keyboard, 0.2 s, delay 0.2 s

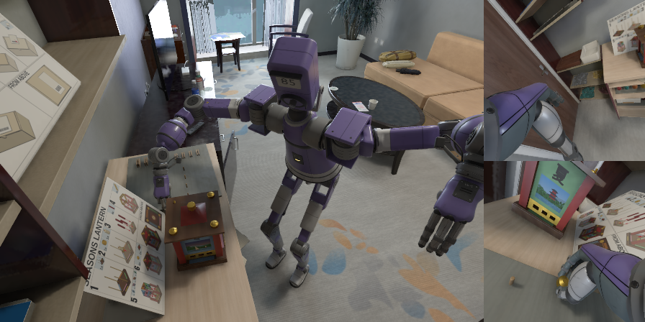R -362 867 777, 0 100 4, 7 4 -100, 18, tips 16 32 123, 24 63 125, 6 66 125, -10 41 61. L 426 525 371, 0 100 0, 66 0 75, 96, tips 15 12 123, 21 -106 124, 4 -106 125, -13 -107 122. Base. Camera 893, -3 63 77, 100 4 0

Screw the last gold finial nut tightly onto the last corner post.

R> r6 x15 ring 0 1 -3
